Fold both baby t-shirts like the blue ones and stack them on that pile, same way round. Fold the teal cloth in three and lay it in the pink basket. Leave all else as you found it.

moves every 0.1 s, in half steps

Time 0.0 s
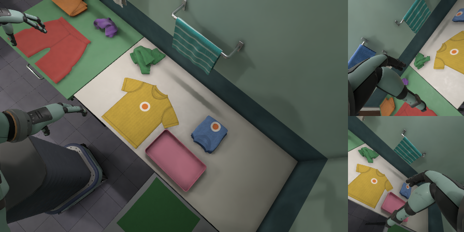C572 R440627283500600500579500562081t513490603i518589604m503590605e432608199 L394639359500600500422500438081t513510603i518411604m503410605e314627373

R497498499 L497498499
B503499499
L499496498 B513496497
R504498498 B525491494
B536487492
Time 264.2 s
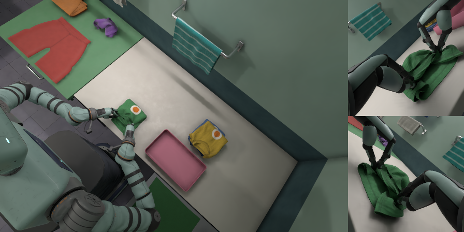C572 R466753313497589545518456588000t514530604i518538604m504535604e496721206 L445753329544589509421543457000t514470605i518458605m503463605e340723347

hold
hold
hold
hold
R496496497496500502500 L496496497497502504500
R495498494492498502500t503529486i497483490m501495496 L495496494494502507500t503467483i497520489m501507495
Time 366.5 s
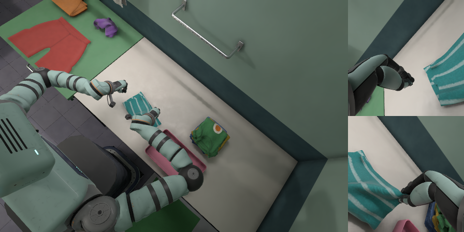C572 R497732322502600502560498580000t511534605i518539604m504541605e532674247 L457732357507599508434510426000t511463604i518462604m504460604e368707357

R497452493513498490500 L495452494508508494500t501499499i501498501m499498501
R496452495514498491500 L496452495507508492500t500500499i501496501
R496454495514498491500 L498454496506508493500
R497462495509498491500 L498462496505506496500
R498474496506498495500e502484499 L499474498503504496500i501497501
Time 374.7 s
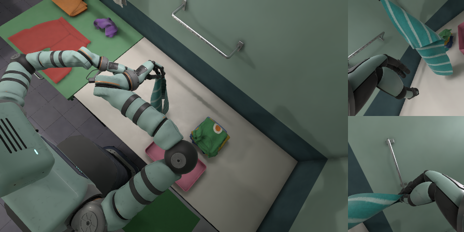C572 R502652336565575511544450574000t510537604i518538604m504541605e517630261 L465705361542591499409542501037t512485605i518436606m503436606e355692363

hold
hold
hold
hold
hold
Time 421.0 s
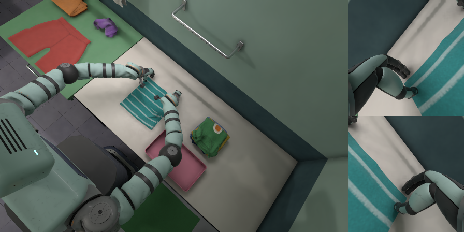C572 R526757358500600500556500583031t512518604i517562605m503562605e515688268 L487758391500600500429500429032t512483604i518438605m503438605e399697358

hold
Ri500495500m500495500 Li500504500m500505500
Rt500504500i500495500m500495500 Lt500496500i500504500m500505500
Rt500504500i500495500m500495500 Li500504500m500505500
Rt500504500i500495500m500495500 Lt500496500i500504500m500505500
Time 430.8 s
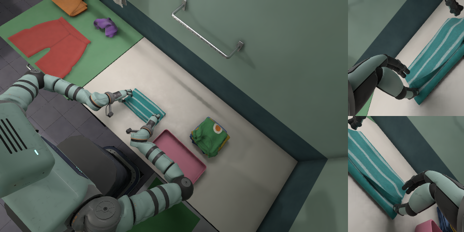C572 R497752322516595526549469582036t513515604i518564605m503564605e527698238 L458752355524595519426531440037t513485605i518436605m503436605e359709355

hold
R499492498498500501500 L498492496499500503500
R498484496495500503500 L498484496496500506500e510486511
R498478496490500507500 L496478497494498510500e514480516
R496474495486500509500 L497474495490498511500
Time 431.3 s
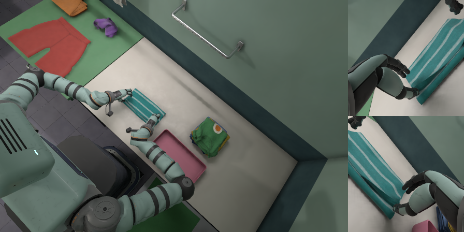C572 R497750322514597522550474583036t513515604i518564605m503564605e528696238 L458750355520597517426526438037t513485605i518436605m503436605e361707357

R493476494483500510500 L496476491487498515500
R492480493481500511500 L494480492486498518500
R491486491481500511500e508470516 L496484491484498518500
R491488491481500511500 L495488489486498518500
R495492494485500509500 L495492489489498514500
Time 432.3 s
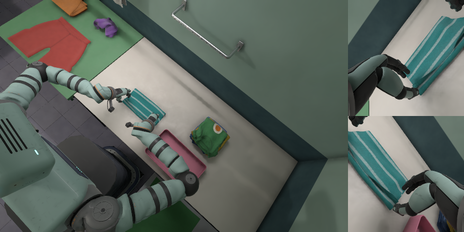C572 R494745319500600500551500586036t513515604i518564605m503564605e531687242 L455746351500600500425500434037t513485605i518436605m503436605e366702361

R499504498502502499500t500502500i500498500m500499500 L501504497502498499500t500499500
R499512498504504498500t500505500i500496500m500498500 L501510497504498498500t500494499i500503500m500502500
R499518498505504497500t500502500i500499500m500499500 L499516498505496496500t500498500i500502500
R496520497506504495500 L499522498504496494500t500494499i500504500
R496522497506502495500 L500524496504498494500t500501500i500499500
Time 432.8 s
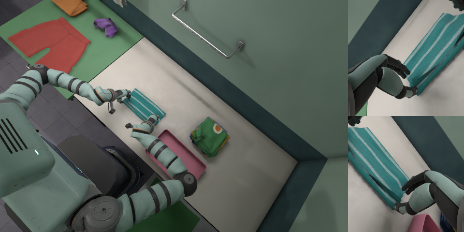C572 R494750319503600503554496584032t513517604i518562606m503562605e529691242 L456750352503600503427504432031t513482604i518439605m503438605e366705359

R499524498505502497500 L499522494506498495500i500499500
R499524498505502497500 L498522496506498495500
R498522496505500496500 L499522498505500496500
R498516496505500496500 L499518498
R499510498504500498500 L499512498501500497500
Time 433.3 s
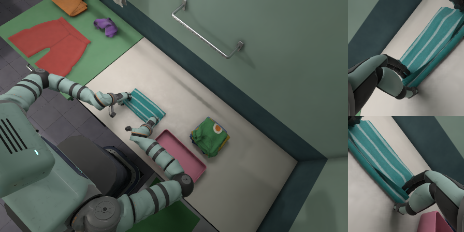C572 R494756318506600508554490583033t513517604i518562606m503562605e527697241 L456757351507600507427510432033t513483604i518438605m503438605e364709356

R499504498
R499500498
Lt500501500
hold
Rt500501500i500496500m500497500 Lt500498500i500503500m500503500
Rt500504500i500494500m500495500 Lt500496500i500505500m500505500
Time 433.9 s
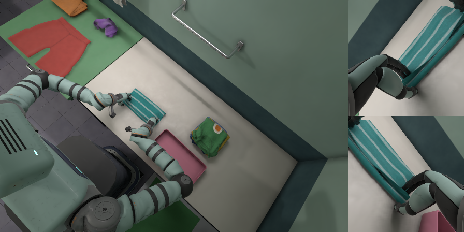C572 R494757318506599508554490583031t513517604i518560606m503561605e527697240 L456757351508599507428510432031t513483604i518439605m503439605e364710355

Rm500495500 Li500505500m500505500
Ri500494500m500495500 Lt500496500i500505500m500505500
Rt500504500i500494500m500495500 Lt500496500i500505500m500505500
Ri500494500m500495500 Li500505500m500505500
Rt500504500i500494500m500495500 Lt500496500i500505500m500505500
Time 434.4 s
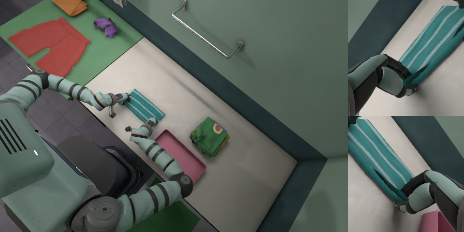C572 R494757318506599508554490583019t513521604i518552606m503554605e527697240 L456757351508599507428510432019t513478604i518447605m504447605e364710355

Rt500504500i500494500m500495500 Lt500496500i500505500m500505500
Rt500505500i500494500m500495500 Lt500496500i500505500m500505500
Rt500505500i500493500m500495500 Lt500496500i500506500m500505500
Rt500505500i500493499m500494500 Lt500495500i500506500m500506500
Rt500506500i500492498m500494500 Lt500495500i500506500m500506500
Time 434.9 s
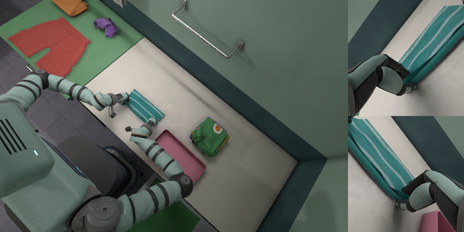C572 R494757318506599509554490583009t513524605i518544606m503548606e527697240 L456757351508599507428511432010t513475605i518453606m503452606e364710355

Rt500507499m500494499 Lt500494500i500507499m500506499
Rt500508499m500494499 Lt499494500i500507498m500507499
Rt500504499m500494499 Lt499493499m500507499
Rm500495500 Lt499496499i500503499m500504499
Rt500511497i499493497m501498499 Lt501482494i498511496m501505497
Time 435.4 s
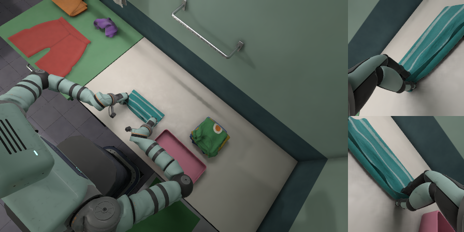C572 R494757319506599509554490583002t513526605i518540605m503541606e527697240 L456757351508599507428511432001t514472606i518458605m503459606e364710355

Rt502526491i497485493m501494496 Lt503469486i497519490m501509494
Rt504537482i496478487m501490493 Lt505461477i496526484m501512492
Rt505538479i495477485m501490493
Rm501491494 Li497526485
Lt504462478
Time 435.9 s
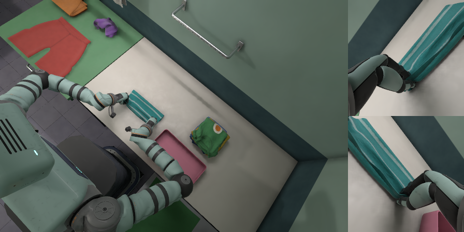C572 R494757319506599509554490583000t513529605i518539605m504537603e527697240 L456757351508599507428511432000t514470605i518458605m504461604e364710355

Rt505537479
Rt505538479 Li496526484
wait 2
R500492500 L499494498502502499500
R500486500502498499500 L500486500
R500478500504498498500 L501478502502504499500
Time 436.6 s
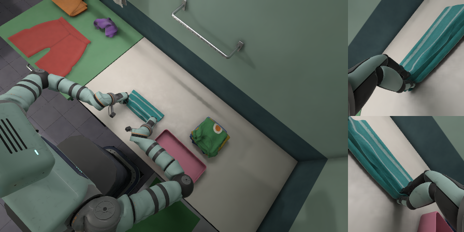C572 R494756319506599509554489584000t514530605i518540605m503537603e527697240 L456756351508599507427511433000t514470605i518458605m504462604e364709356

R500472500505498497500e507484501 L500472500503504496500e499482512
R500470500505498496500 L500470500505504496500
R503470501503498496500 L501472502505504496500
R504472503504498498500 L502472504503504496500
R504472503505498497500 L504472505503504496500
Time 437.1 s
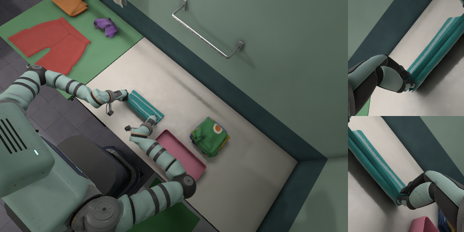C572 R495748320508599513552484584000t514530605i518540605m503537603e529693240 L457748352512599510425516436000t514470605i518458605m504462604e363705358

R504470505506498495500 L504472505505504496500
R504472505i495475484 L504472505505502496500
R504478503504500498500 L502478504503502496500
R503486501504500498500 L501484502503502496500
R500492500
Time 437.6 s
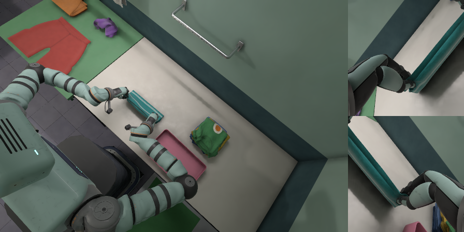C572 R496743321511598517551480584000t514530605i518540605m503537603e530691240 L458743354516598513424521438000t514470605i518458605m504462604e363703359

hold
hold
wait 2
R503486501502500499500 L504486503
R507476506 L508476507
R511466508502500499500e507474506 L510466511501500497500
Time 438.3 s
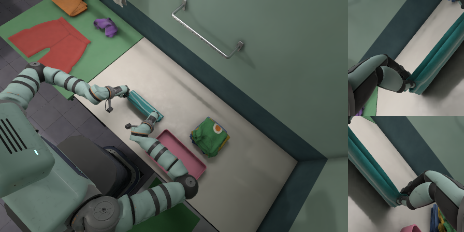C572 R498740322511598518551479584000t514530605i518540605m503537603e530690240 L459740355517598513424521438000t514470605i518458605m504462604e363702360

R512458512504500498500e508470507 L512458512503500496500
R511454510 L511452510503500496500
R510452506504498498500 L510452506
R508450498 L509452500502500499500e515476513
R507452492501500497500 L507452492504500498500
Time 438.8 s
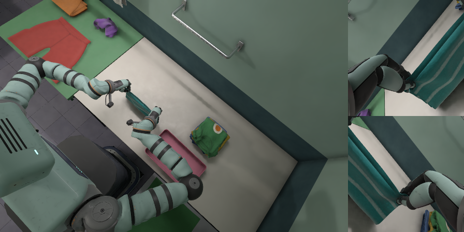C572 R501727324512597521550476583000t514530605i518540605m503537603e533682240 L463727357519597515425524439000t514470605i518458605m504462604e366697363

R512456483501502497500 L511452486503502496500
R517458479502502499500 L517456479
R519462475502502499500 L519462475500504500500
R522466472 L522466472
R524474467500502500500 L527474468502504499500
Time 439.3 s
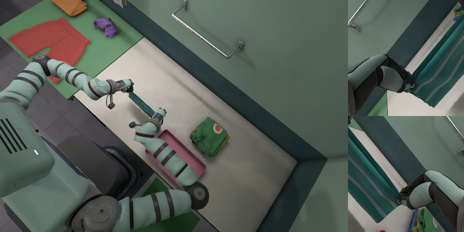C572 R506717318514597522551474582000t514530605i518540605m503537603e536675233 L468717351520597516423526441000t514470605i518458605m504462604e374694365

R527482463e509474458 L528482465
R529488462500502500500e509476454 L529488462500504500500
R529490462e506480451 L529492462
R528492460e501482451 L527492463499504498500
R526494461500502500500e502482448 L526492461
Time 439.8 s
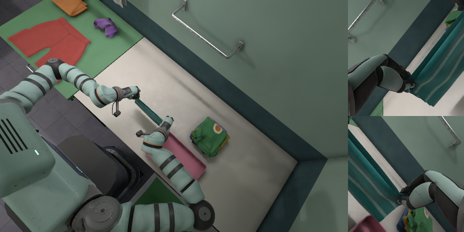C572 R514715308514597522552474581000t514530605i518540605m503537603e538668219 L477715341521597515421526444000t514470605i518458605m504462604e387696362

R526494461 L526494461500502500500
R528494460 L528494460500504500500
R528494460 L528494460e542500487
R526494461499502498500 L527494463500502500500
R526494461 L525494464500502500500
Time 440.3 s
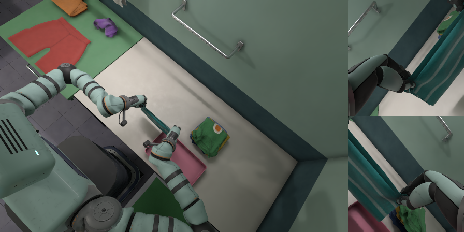C572 R522714298514597522553474581000t514530605i518540605m503537603e537663205 L484714332521597515420526445000t514470605i518458605m504462604e399697358

R526496461 L526494461500504500500
R526496461 L526496461
R526494461500502500500 L527496463499502498500
R526494461 L527496463499504498500
R527496463 L525496464
